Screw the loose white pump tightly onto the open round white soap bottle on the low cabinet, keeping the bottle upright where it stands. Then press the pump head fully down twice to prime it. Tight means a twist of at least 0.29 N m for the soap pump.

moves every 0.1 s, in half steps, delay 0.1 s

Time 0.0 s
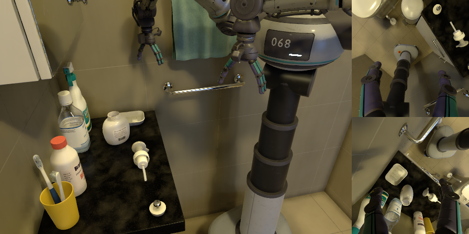C532 R479578472500600500583500445083t500450596i508549597m492549597e503507431 L540564384500600500416500555083t500550596i508451597m492451597e590516361

hold
R500504500 L500504500
R500518500e500518500 L500518500e500518500
R500536500e500536500 L500536500e500536500
R502546500e498544500 L502546500e500544500
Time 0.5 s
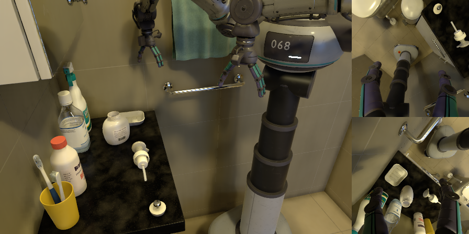C532 R479582472500600500583500445083t500450596i508549597m492549597e503511431 L540569384500600500416500555083t500550596i508451597m492451597e590520361

R502548500e496544502 L502548500e500544498
R500542500e498540502 L500542500e500542500
R500536500e502538500 L500536500e500538500
R500524500e506534497 L500524502e502532502
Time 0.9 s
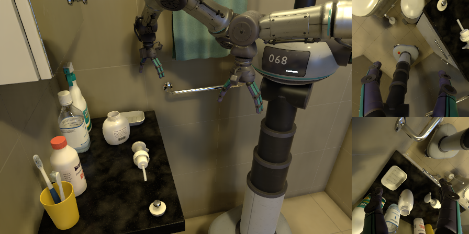C532 R479592472500600500583500445083t500450596i508549597m492549597e503520431 L540579384500600500416500555083t500550596i508451597m492451597e590529361

hold
hold
R500500502
hold
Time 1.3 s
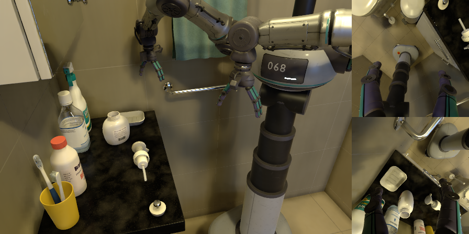C532 R479593472500600500583500445083t500450596i508549597m492549597e503522431 L540580384500600500416500555083t500550596i508451597m492451597e590531361

hold
R501502490500496500500t500502500i500498500m500498500 L508502495
R500506476500490500500t500506500i500494500m500494500 L515500491
R496510456500482500500t500509500i500491500m500491500 L529500481
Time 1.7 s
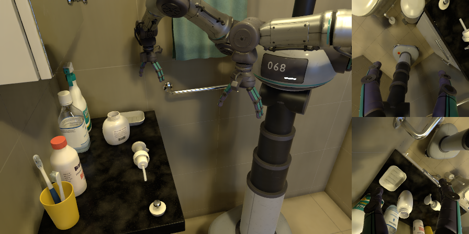C532 R479594470500600500585500448082t500453596i508546597m492546597e504522430 L541580383500600500416500555083t500550596i508451597m492451597e591531360

R495512438500476500500t500507501i500497501m500497501 L540500472
R493516422500470500500t500519502i500486502m500486502 L547500468
R493518414500466500500t500499499i500499499m500499499 L553500465
R492520410500464500500t500498498i500499498m500499498 L555498463
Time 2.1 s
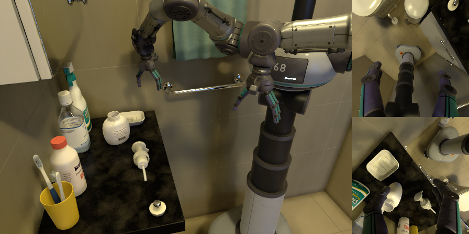C532 R478597454500600500595500468058t500466598i508536598m492536598e510523420 L551580376500600500416500555083t500550596i508451597m492451597e602530354

R492520410500464500500t500500499i500499500m500499500 L555498463
R492520410498464500500t500524498i500482500m500482500 L549500468
R492520410498464500500t500499500i500499500m500499500 L542500472
R490522412500466500500i500505499m500505499 L531500481
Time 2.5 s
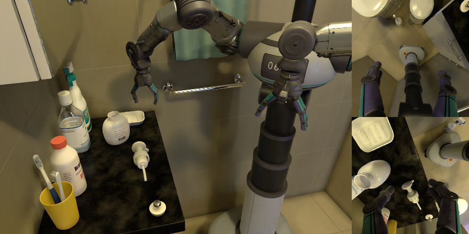C532 R476602434500600500600500495043t500474597i508528598m492528598e516527412 L562580369500600500416500555083t500550596i508451597m492451597e614531350

R493524414500468500500t500487499 L519500488
R493530420500472500500 L509500493
R494536428498476500500
R495538438498480500500
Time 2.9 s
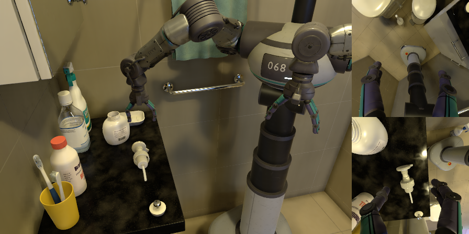C532 R475609416500600500598500517065t500461596i508538597m492538597e519534406 L565580367500600500416500555083t500550596i508451597m492451597e617531349

R494536450500486500500
R497528466500492500500
R498516478500494500500
R499506490
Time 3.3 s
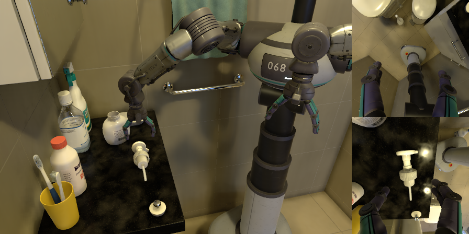C532 R474615407500600500597499525065t500461596i508538597m492538597e519540404 L565580367500600500416500555083t500550596i508451597m492451597e617531349

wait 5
R500500500
hold
hold
R500508500t500503500i500499500m500499500
R498518502t500504500
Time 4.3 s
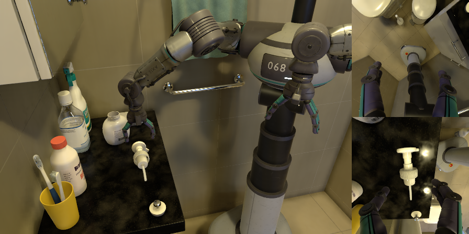C532 R474615407500600500597500525065t500461596i508538597m492538597e519541404 L565580367500600500416500555083t500550596i508451597m492451597e617531349

R498534502498500502500t500513500i500492500m500492500
R498548500t500501500i500498500m500498500
R498556500t500506500i500494500m500494500
R498556500t500495500i500502500m500502500
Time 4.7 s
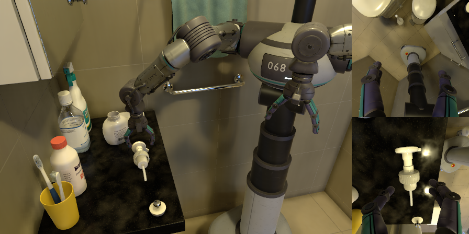C532 R473624407500600500597501526054t500468596i508533597m492533597e516547404 L565580367500600500416500555083t500550596i508451597m492451597e617531349

R498546500
R500534500
R500522502
R500512502
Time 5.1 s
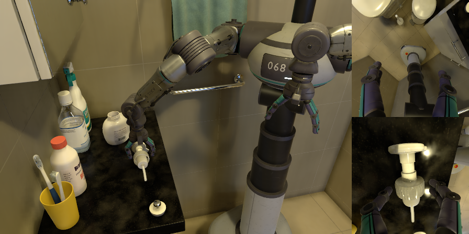C532 R473634407500600500597500525059t500465596i508535597m492535597e514553404 L565580367500600500416500555083t500550596i508451597m492451597e617531349

hold
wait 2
Rt500505500i500497500m500497500
Rt500507500i500496500m500496500
Rt500505500
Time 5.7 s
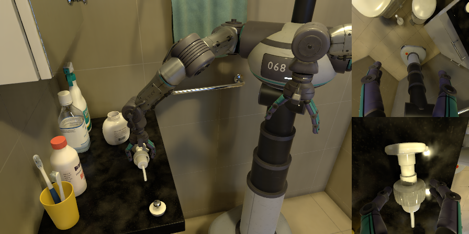C532 R473635408500600500597501525056t500467596i508534597m492534597e514553404 L565580367500600500416500555083t500550596i508451597m492451597e617531349

Ri500496500m500496500
Ri500496500m500496500
Ri500496500m500496500
Rt500502500i500495500m500495500
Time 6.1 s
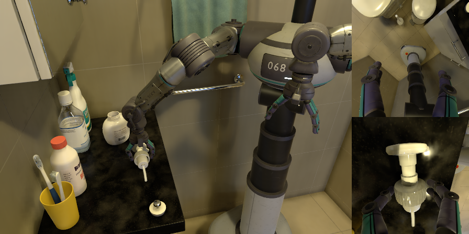C532 R473635407499600500597501525048t500470596i508529597m492529597e514553404 L565580367500600500416500555083t500550596i508451597m492451597e617531349

Rt500498500
Rt500499500i500500499m500500499
Rt500513498i500492499m500492499
Rt500527494i500484497m500484497
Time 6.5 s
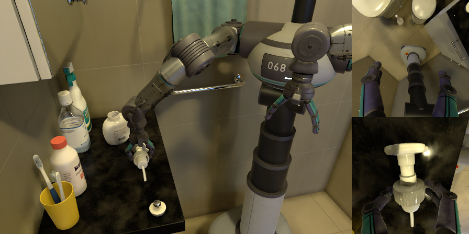C532 R473635407500600500597501525048t500468596i508527597m492527597e514553404 L565580367500600500416500555083t500550596i508451597m492451597e617531349

Rt500532489i500476494m500476494
R502496500i500475493m500475493
R502488500t500531489i500473492m500472492
R500474500502502500500
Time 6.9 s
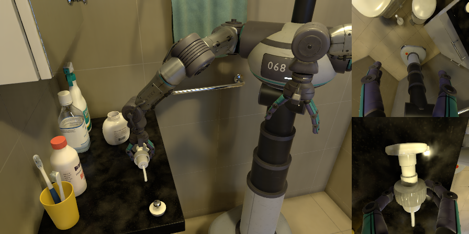C532 R473634407500600500597501525043t500473596i508527597m492527596e514553404 L565580367500600500416500555083t500550596i508451597m492451597e617531349

R500454500506502499500
R500434500510500501500
R500418498516500505500
R498410500523500506500
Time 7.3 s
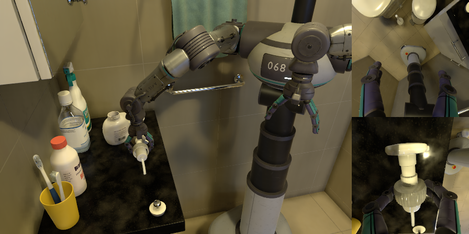C532 R473622407499600505597500525043t500472596i508527597m492527597e520545402 L565580367500600500416500555083t500550596i508451597m492451597e617531349

R495410506529498508500
R489416515537496509500
R482428522545494512500
R474436528551494514500
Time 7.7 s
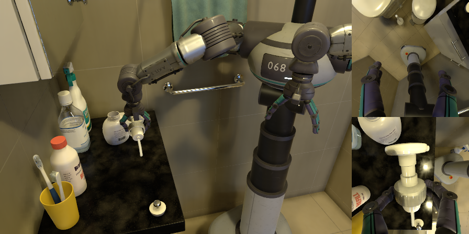C532 R471603410491595530596500527043t500472596i508527597m492527597e527543399 L565580367500600500416500555083t500550596i508451597m492451597e617531349

R471442535554492515500
R471448537556492517500
R471454537556492519500
R469464539554490519500
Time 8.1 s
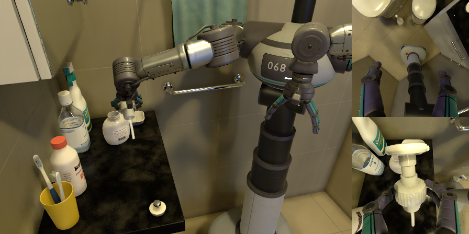C532 R464591418478573564595500532043t500472596i508527597m492527597e528550398 L565580367500600500416500555083t500550596i508451597m492451597e617531349

R466476543554490519500e496558498 Le500500500
R466488545554492521500e490582503
R466498545552492522500e491598513
R466504543550492520500e488600525
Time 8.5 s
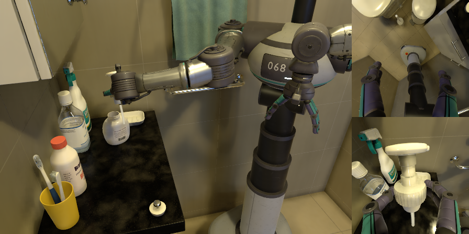C532 R456586428464537586592501539043t500472596i508527597m492527597e527566399 L565580367500600500416500555083t500550596i508451597m492451597e617531349

R469508539546492520500e485588531
R477506532536494517500e487568531
R484502521523496510500e490546525
R491502513512496505500
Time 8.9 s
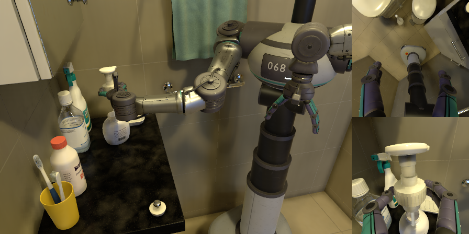C532 R450586435456504590590500544043t500472596i508527597m492527597e524582405 L565580367500600500416500555083t500550596i508451597m492451597e617531349

hold
R500500500500500502500
hold
hold
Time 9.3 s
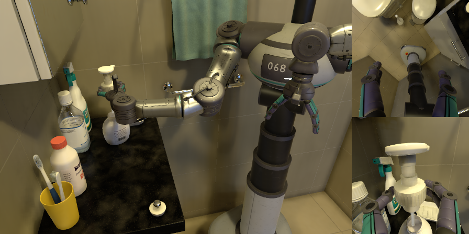C532 R449586436455500589589500545043t500472596i508527597m492527597e523583406 L565580367500600500416500555083t500550596i508451597m492451597e617531349

R497502506500500498500
R495508512
R495522514500500498500e493520517
R495538514e492532525
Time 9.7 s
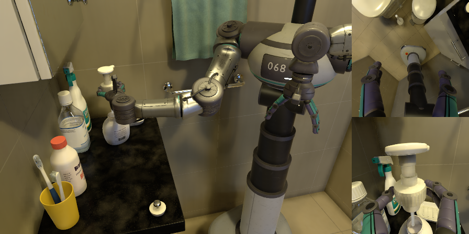C532 R449588438455501589589500545043t500472596i508527597m492527597e523585407 L565580367500600500416500555083t500550596i508451597m492451597e617531349

R495552510e490532527
R498560504e490528525
R500558502498500498500e490520521
R500550502
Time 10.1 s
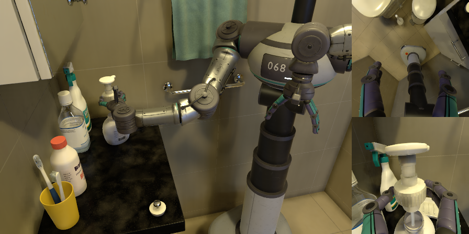C532 R448600439455501589589499545043t500472596i508527597m492527597e520591413 L565580367500600500416500555083t500550596i508451597m492451597e617531349

R500540500
R502532500
R500526500
R500522500
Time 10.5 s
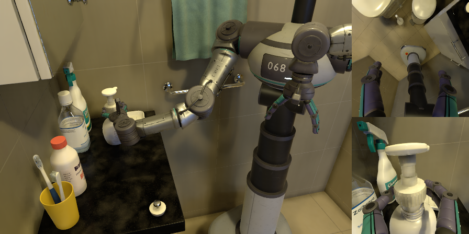C532 R448608439455502590590499545043t500472596i508527597m492527597e518593416 L565580367500600500416500555083t500550596i508451597m492451597e617531349

R500520500
R500518502
R500512500
R500506500
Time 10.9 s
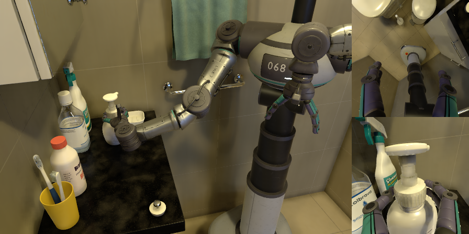C532 R448613440455502590590499545043t500472596i508527597m492527597e516593418 L565580367500600500416500555083t500550596i508451597m492451597e617531349

R500502500
hold
hold
hold
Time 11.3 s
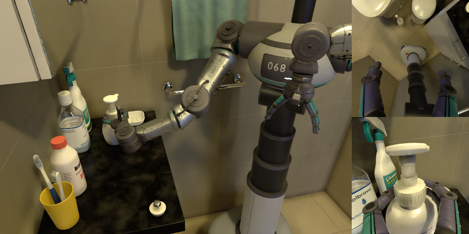C532 R448613439455502590590499545043t500472596i508527597m492527597e516593418 L565580367500600500416500555083t500550596i508451597m492451597e617531349

hold
hold
hold
hold
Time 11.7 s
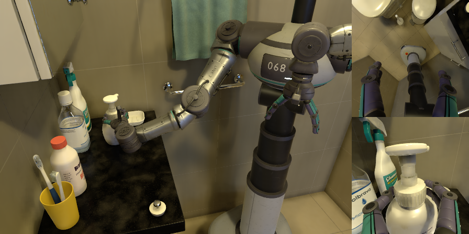C532 R448613439455502590590499545043t500472596i508527597m492527597e516593418 L565580367500600500416500555083t500550596i508451597m492451597e617531349

Rt500517497i500486498m500486498
Rt500501500i500500501m500499500
Rt500499500i500501500m500501500
hold
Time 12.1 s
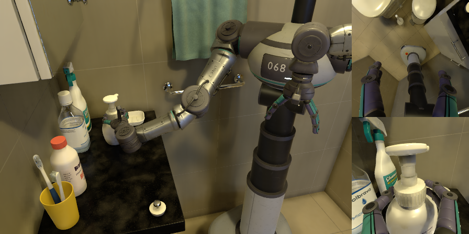C532 R448613439455502589589499545046t500471596i508528597m492528597e516593418 L565580367500600500416500555083t500550596i508451597m492451597e617531349

Rt500500499i500500499m500501500
Rt500499500i500501500
Rt500496500i500504500m500504500
Rt500492500i500508500m500507500
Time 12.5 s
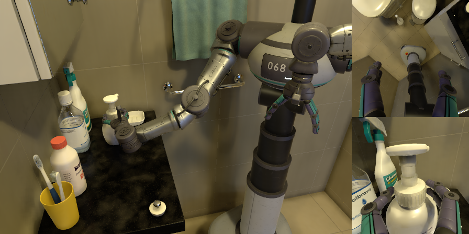C532 R448613439455502590590499545049t500469596i508529597m492529597e516593418 L565580367500600500416500555083t500550596i508451597m492451597e617531349

Rt500494500i500506500
Ri500504500
hold
hold
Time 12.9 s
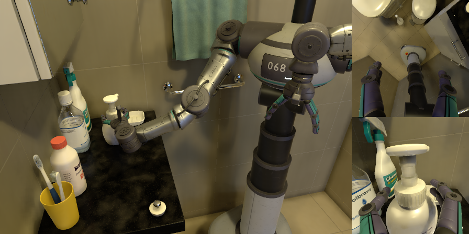C532 R448613439455502590590499545062t500463596i508536597m492536597e516593418 L565580367500600500416500555083t500550596i508451597m492451597e617531349

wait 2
R502498498
R504498496
R505498490502500502500
R510498481
R512494473498498500500
